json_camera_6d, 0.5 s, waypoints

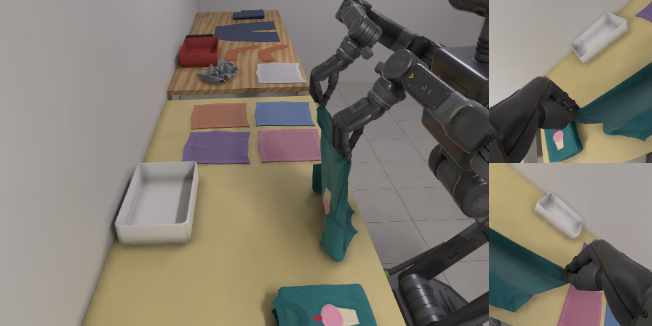R 235 -184 1209, 3 85 53, -100 4 -1, 0, tips 14 43 125, 22 49 125, 5 52 126, -13 47 122, -27 48 109. L 242 -31 965, 3 85 53, 100 -4 0, 0, tips 14 -42 125, 23 -54 127, 3 -48 125, -13 -47 122, -27 -49 109. Base. Camera 823, -3 -85 -53
{"right": {"position": [0.235, -0.184, 1.209], "rotation": [0.026, 0.529, -0.848, -0.999, 0.038, -0.007], "gripper": 0.000, "thumb": [0.014, 0.043, 0.125], "index": [0.022, 0.049, 0.125], "middle": [0.005, 0.052, 0.126], "ring": [-0.013, 0.047, 0.122], "little": [-0.027, 0.048, 0.109]}, "left": {"position": [0.242, -0.031, 0.965], "rotation": [-0.016, -0.526, 0.851, 0.999, -0.037, -0.004], "gripper": 0.000, "thumb": [0.014, -0.042, 0.125], "index": [0.023, -0.054, 0.127], "middle": [0.003, -0.048, 0.125], "ring": [-0.013, -0.047, 0.122], "little": [-0.027, -0.049, 0.109]}, "base": [0.000, 0.000, 0.000]}

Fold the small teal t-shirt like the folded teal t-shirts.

{"right": {"position": [0.213, -0.188, 1.250], "rotation": [0.026, 0.531, -0.847, -0.999, 0.038, -0.007], "gripper": 0.000, "thumb": [0.020, 0.082, 0.103], "index": [0.018, 0.028, 0.114], "middle": [0.004, 0.039, 0.120], "ring": [-0.013, 0.047, 0.122], "little": [-0.028, 0.049, 0.109]}, "left": {"position": [0.220, -0.036, 1.005], "rotation": [-0.015, -0.527, 0.850, 0.999, -0.036, -0.004], "gripper": 0.000, "thumb": [0.021, -0.079, 0.103], "index": [0.018, -0.028, 0.114], "middle": [0.005, -0.039, 0.120], "ring": [-0.013, -0.047, 0.122], "little": [-0.027, -0.050, 0.109]}, "base": [0.000, 0.000, 0.000]}
